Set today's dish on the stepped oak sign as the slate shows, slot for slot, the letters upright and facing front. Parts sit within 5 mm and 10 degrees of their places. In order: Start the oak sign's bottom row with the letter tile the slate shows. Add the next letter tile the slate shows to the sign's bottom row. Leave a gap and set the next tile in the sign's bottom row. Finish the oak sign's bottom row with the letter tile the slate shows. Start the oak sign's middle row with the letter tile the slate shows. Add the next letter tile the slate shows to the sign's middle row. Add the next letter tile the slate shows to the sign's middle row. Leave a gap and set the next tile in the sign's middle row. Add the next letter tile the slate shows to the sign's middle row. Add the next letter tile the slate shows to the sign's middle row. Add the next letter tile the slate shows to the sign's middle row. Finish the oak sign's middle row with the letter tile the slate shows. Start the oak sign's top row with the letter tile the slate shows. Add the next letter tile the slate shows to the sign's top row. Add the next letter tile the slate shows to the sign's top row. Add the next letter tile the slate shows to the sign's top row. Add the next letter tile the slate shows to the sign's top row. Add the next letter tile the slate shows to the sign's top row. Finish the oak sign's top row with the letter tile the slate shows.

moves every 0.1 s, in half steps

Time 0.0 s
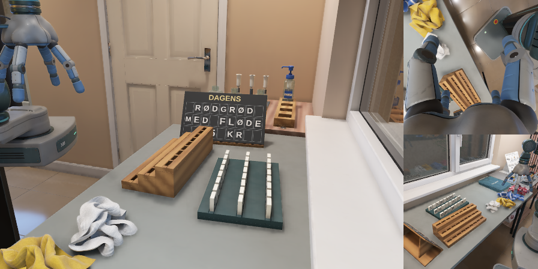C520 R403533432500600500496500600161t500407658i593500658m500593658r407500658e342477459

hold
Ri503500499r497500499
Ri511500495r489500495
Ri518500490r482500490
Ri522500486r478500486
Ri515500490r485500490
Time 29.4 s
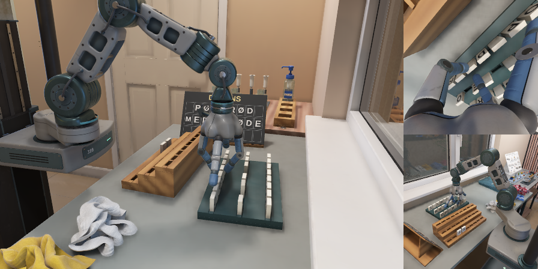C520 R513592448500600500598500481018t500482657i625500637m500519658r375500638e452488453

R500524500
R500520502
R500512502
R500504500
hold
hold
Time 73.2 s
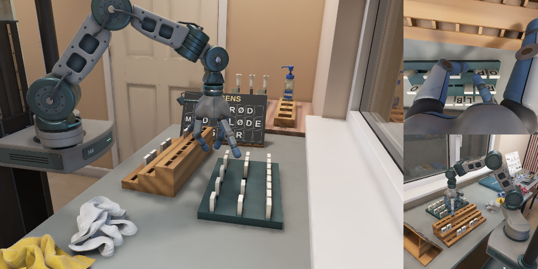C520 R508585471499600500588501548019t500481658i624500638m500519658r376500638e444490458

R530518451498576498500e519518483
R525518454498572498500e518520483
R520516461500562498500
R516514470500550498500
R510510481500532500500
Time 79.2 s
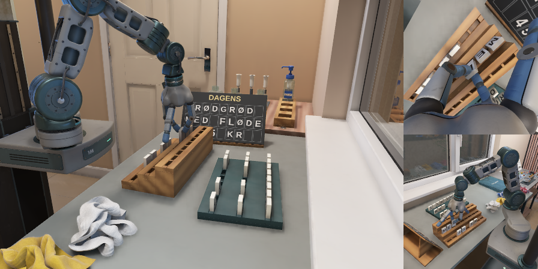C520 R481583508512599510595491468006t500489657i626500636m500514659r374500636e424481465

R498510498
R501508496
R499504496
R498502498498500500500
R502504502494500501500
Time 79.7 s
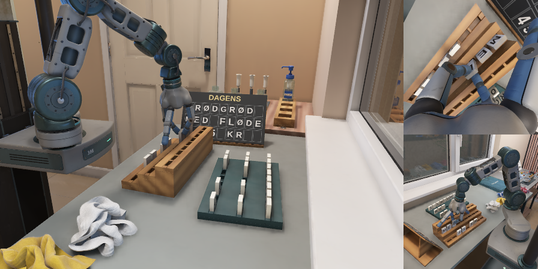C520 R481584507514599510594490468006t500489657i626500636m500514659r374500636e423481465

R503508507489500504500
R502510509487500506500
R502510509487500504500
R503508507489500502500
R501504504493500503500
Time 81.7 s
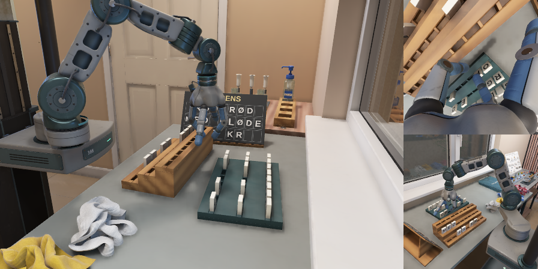C520 R507581485503600499597497476019t500482657i624500638m500519658r376500638e440486465

R596528425502496502500e577546482
R591530428500496502500e573552481
R584530435500496502500
R572528444
R559524456500498500500
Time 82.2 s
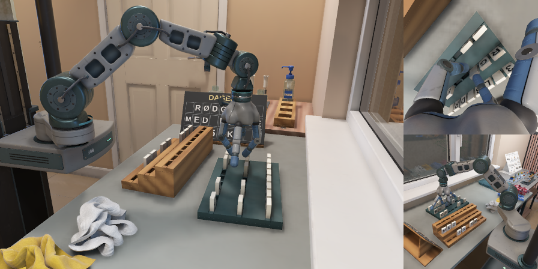C520 R529589468500600500598500480019t500482657i624500638m500519658r376500638e460499460

R538516471
R521512486
R509506496
hold
hold
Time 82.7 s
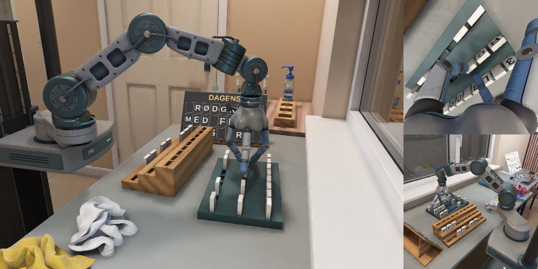C520 R534591465500600500598500480019t500482657i624500638m500519658r376500638e465503459

hold
R500510500
R500520500500498502500
R500524500
R500520500
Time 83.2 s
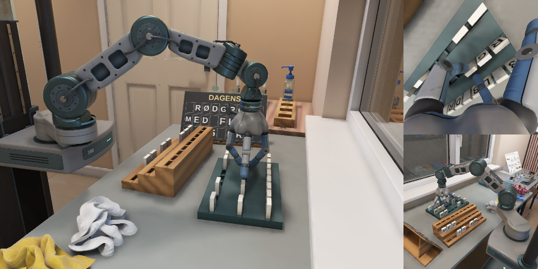C520 R534595465499600500598501481019t500482657i624500638m500519658r376500638e466504460

R498512500
R500504500
hold
hold
Rt500507500i502500498m500494500r498500498
hold
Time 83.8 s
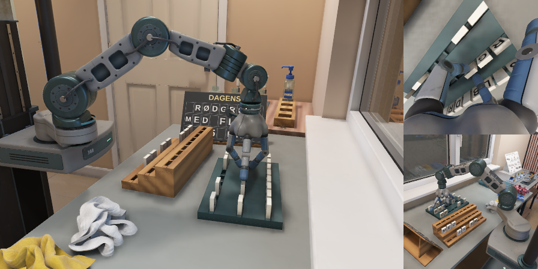C520 R534596465499600500598501481013t500485657i625500637m500517658r375500637e467505460

Rm500494500
Rm500496499
Rt500502500m500494499
Rt500503499m500491497
Rt500504499m500491497
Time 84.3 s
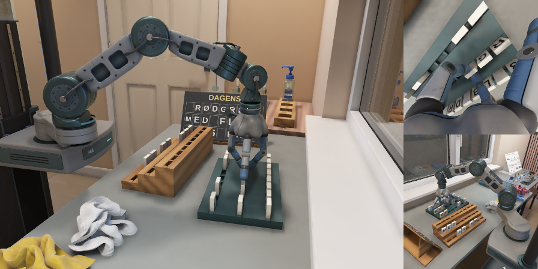C520 R534596465500600500598500481007t500487658i626500636m500513659r374500636e467505460

Rt500505498m500490495
Rt500506497m500489494
Rt500507496m500490495
hold
hold
R500492500
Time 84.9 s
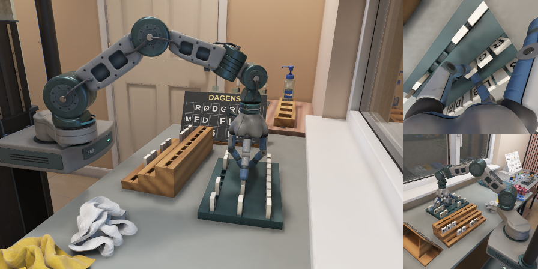C520 R534596465499600500598501481006t500488658i626500636m500512659r374500636e467505460

R500482500
R500470500
R498466500500498500500
R488464500500484500500
R473462501500466498500
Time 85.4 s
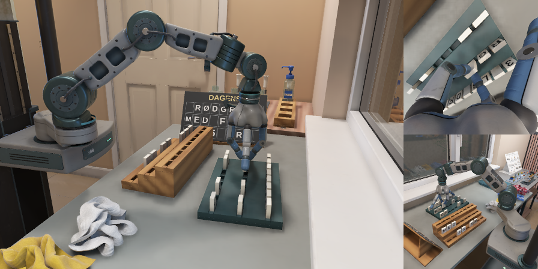C520 R532587465500600500599500489006t500488658i626500636m500512659r374500636e464502459

R462462505502450498500
R453464511502440498500
R448466517502430498500e447474490
R441466519502422498500
R435468522502420498500
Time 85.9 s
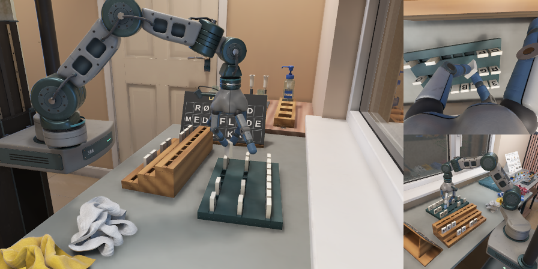C520 R518578468502600502587497549006t500488658i626500636m500512659r374500636e450493457

R432472528502418498500
R429474529502418498500
R429476529500418498500
R429480531501418496500
R431484532503418496500
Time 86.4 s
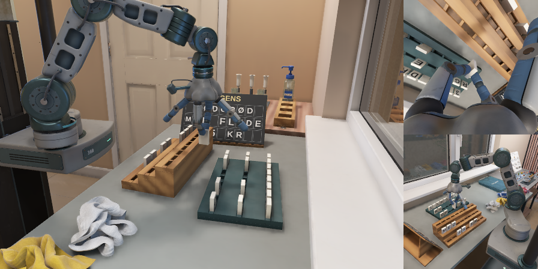C520 R499572476503600505528494596006t500488658i626500636m500512659r374500636e433485456

R431490530503418496500
R435494530501418494500
R439498531501418494500
R444504528501420494500
R451512523499420494500
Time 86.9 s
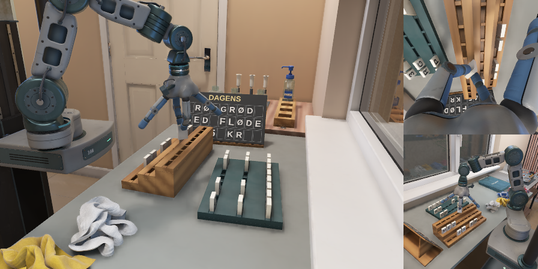C520 R483572484504600508454494589006t500488658i626500636m500512659r374500636e419480454

R457518522500420492500
R466526520501422494500
R475532514501428494500
R486536510499440494500e499510506
R491532506499452494500
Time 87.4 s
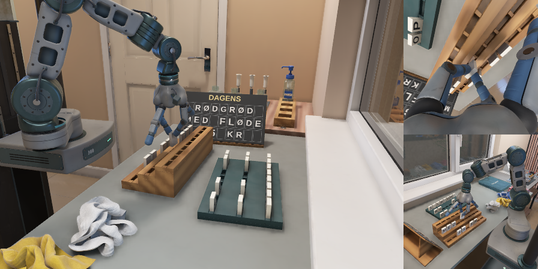C520 R475579488504599510410499543006t500488658i626500636m500512659r374500636e415480455

R495524503501468496500
R500516502500482498500
R502506502500492498500
hold
R500500500
hold
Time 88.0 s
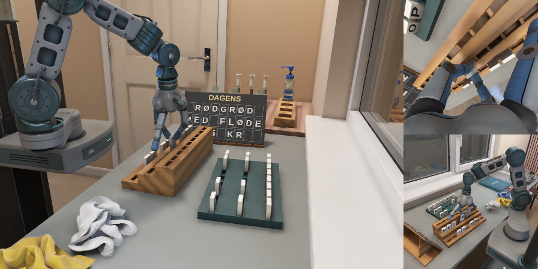C520 R475582489504599511405501531006t500488658i626500636m500512659r374500636e416481455

hold
R500506498
R500512498502502502500
R499510496
R499504496500500500500
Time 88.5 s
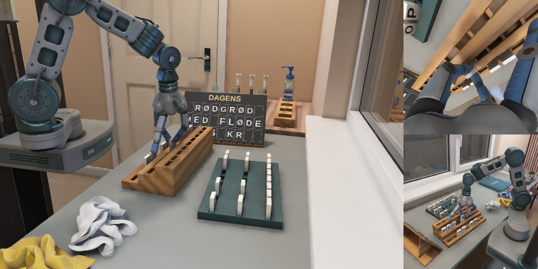C520 R475584488503599512405500532006t500488658i626500636m500512659r374500636e417481455

R498502498498500500500
R500504502496500501500
R503508507491500504500
R502510509487500506500
R502510509487500504500
